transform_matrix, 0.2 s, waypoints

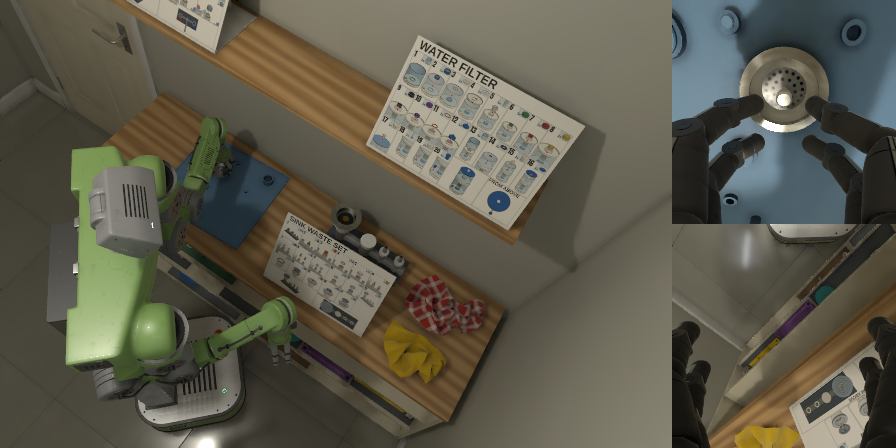R 363 -140 202, 1 0 -100, 0 100 0, 126, tips 18 -74 147, 18 74 147, -18 74 147, -18 -74 147. L 247 606 52, -1 0 -100, 95 -31 -1, 32, tips 18 24 147, 18 -24 147, -18 -24 147, -18 24 147. Base. Camera 274 -549 1775, 19 43 -88, 97 -20 12
right matrix: -1.000 0.000 0.005 0.363 0.000 1.000 -0.001 -0.140 -0.005 -0.001 -1.000 0.202; gripper: 0.126; thumb: 0.018 -0.074 0.147; index: 0.018 0.074 0.147; middle: -0.018 0.074 0.147; ring: -0.018 -0.074 0.147
left matrix: 0.313 0.950 -0.006 0.247 0.950 -0.313 0.002 0.606 0.000 -0.007 -1.000 0.052; gripper: 0.032; thumb: 0.018 0.024 0.147; index: 0.018 -0.024 0.147; middle: -0.018 -0.024 0.147; ring: -0.018 0.024 0.147
base: 0.000 0.000 0.000

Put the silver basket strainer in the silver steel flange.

right matrix: -1.000 0.000 0.004 0.363 0.000 1.000 -0.001 -0.140 -0.004 -0.001 -1.000 0.202
left matrix: 0.312 0.950 -0.006 0.247 0.950 -0.312 0.002 0.606 0.000 -0.006 -1.000 0.042; gripper: 0.024; thumb: 0.018 0.019 0.147; index: 0.018 -0.019 0.147; middle: -0.018 -0.018 0.147; ring: -0.018 0.019 0.147
